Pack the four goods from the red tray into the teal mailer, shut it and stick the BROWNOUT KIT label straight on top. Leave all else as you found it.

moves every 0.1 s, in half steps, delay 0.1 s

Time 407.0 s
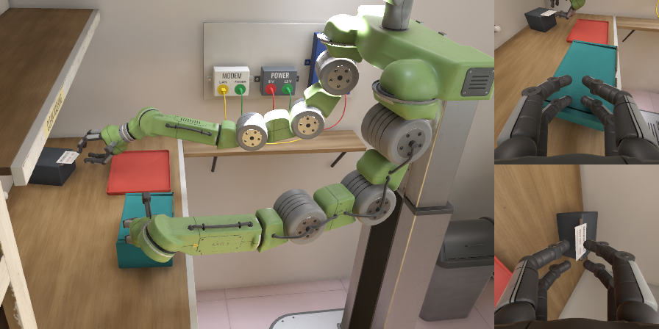C530 R379689582414550506450414504020t519482647i518518646m482518646r482482646e511662579 L443686486468552579593502537015t518515647i518485647m482486646r482515647e536656464

hold
Lm500498501
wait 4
R502498498
Lm500497501
hold
hold
R489510502
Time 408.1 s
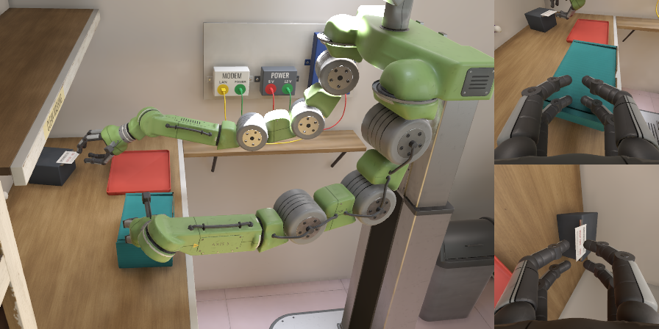C530 R379689582414550506450414504020t519482647i518518646m482518646r482482646e511662579 L443686486467552579593503537015t518515647i518485647m482486646r482515647e536656464

R479520502
R471520503 Lr500501500
R469516502
R471510503502500502500 Lm500497501
R477506502
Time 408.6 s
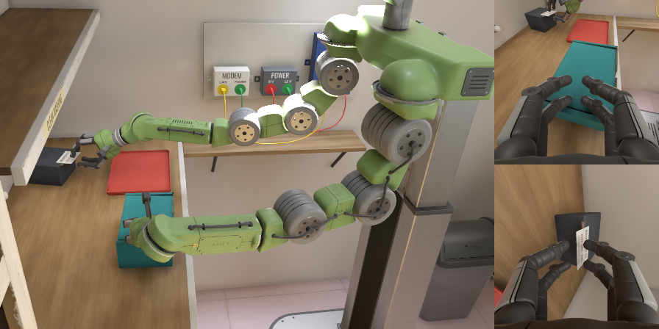C530 R373693582414550506450414504020t519482647i518518646m482518646r482482646e505658579 L443686486467552579593503537015t518515647i518485647m482486646r482515647e536656464

R484502501
R487498502 Lm500496501
hold
hold
hold
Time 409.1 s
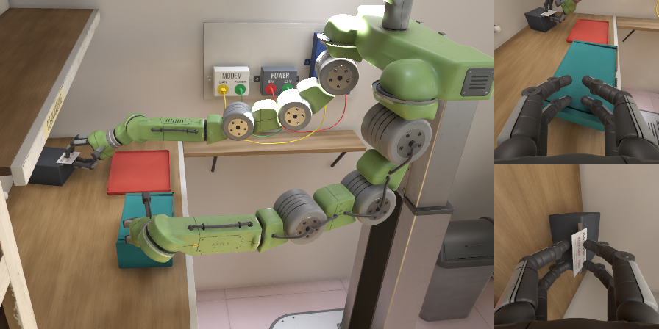C530 R369694583413550506450413503020t519482647i518518646m482518646r482482646e500653579 L443686486467552579593503537015t518515647i518485647m482485646r482515646e536656464

Rt500503500i500498500m500498500r500502500
Rt500505500i500496500m500496500r500504500
Rt500505500i500496500 Lm500496502
Rt500505500i500496500m500496500r500504500
Rt500505500i500496500m500496500r500504500
Rt500505500i500496500m500496500r500504500
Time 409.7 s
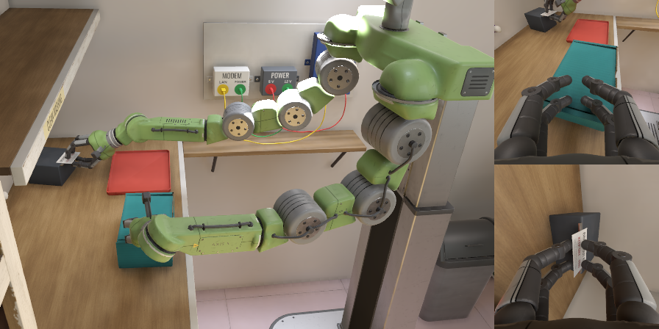C530 R369694583413550506451413503010t519488647i518514646m482515646r482486646e500654579 L443686486467552579593503537015t518515647i518485647m482485646r482515646e536656464

Rt500505500i500496500m500496500r500504500
Rt500505500i500496500m500496500r500504500
Rt500503500i500496500m500496500r500504500
Ri500495500m500496500r500504500 Lm500495502
R502500500i500500499m500495500r500504500
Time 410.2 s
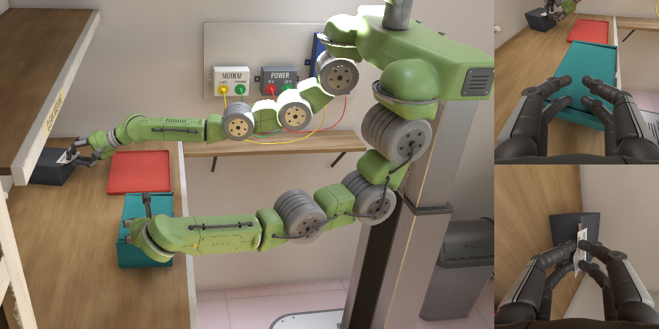C530 R369694583413550506451413503000t519495647i518510647m482509646r482492646e500654579 L443686486467552579593503537015t518515647i518485647m482485647r482515646e536656464

Rt500504498i500495498m500496498r500504498
Rt500508496i500490495m500491495r500508496
Rt500510495i500486494m500487493r500512494
hold
R502496500
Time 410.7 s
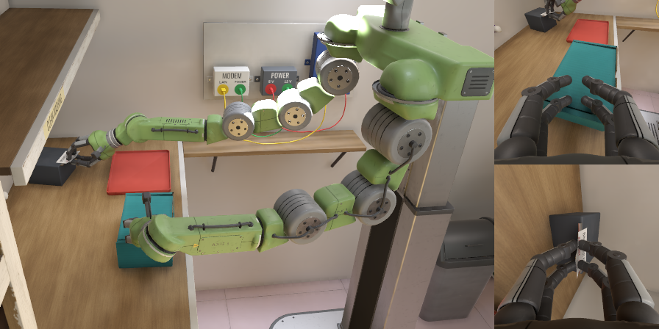C530 R369694583413549506451413503000t519496646i518509646m482508646r482494646e500653579 L443686486467552579593503537015t518515647i518485647m482485647r482515647e536656464

R502492500
R500484500498500500500r500510495
R496478501 Lr500499500
R492472500500500500500
R487466502m500489495
